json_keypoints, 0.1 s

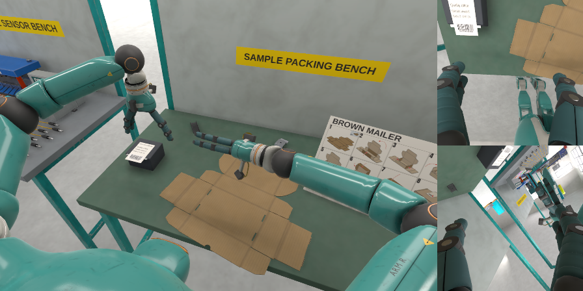R 540 33 287, 33 93 -19, -74 37 56, 126, tips 0 -75 146, 12 74 147, -12 74 147. L 508 247 290, 0 0 -100, 0 -100 0, 126, tips 0 75 145, 12 -74 147, -12 -74 147. Base. Camera 14 -173 752, 71 26 -65, 34 -94 -1
{"right": {"points": [500.9, -78.1, 309.0, 594.1, 5.9, 245.9, 485.7, 60.4, 327.3], "thumb": [0.0, -74.9, 145.6], "index": [11.5, 73.7, 146.7], "middle": [-11.5, 73.7, 146.7]}, "left": {"points": [507.7, 247.4, 410.1, 508.0, 174.1, 290.2, 508.0, 320.2, 290.0], "thumb": [0.0, 75.1, 145.4], "index": [11.5, -74.0, 146.6], "middle": [-11.5, -74.0, 146.6]}, "base": [0.0, 0.0, 0.000]}

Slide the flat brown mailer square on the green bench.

{"right": {"points": [488.2, -69.4, 317.2, 573.7, 31.1, 268.9, 441.2, 63.0, 321.5], "index": [11.5, 73.6, 146.8], "middle": [-11.5, 73.6, 146.8]}, "left": {"points": [507.9, 247.3, 409.6, 508.0, 174.1, 289.7, 508.0, 320.2, 289.5]}}
